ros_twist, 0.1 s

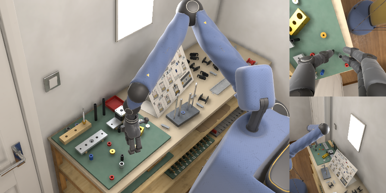R 528 110 985, -1 -1 -100, -92 40 1, 27, tips 0 -25 177, 15 24 178, -15 24 178. Base. Camera -219 916 2334, 47 -56 -68, -73 -69 6

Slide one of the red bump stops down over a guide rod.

twist: {linear: {x: -0.013, y: 0.220, z: -0.096}, angular: {x: -0.05, y: -0.05, z: -0.16}}
gripper: {position: 0.027}
thumb: {thumb_x: 0.000, thumb_y: 0.000, thumb_z: 0.000}
index: {index_x: 0.000, index_y: 0.000, index_z: 0.000}
middle: {middle_x: 0.000, middle_y: 0.000, middle_z: 0.000}
cmd_vel: {linear: {x: 0.000, y: 0.000}, angular: {z: 0.00}}
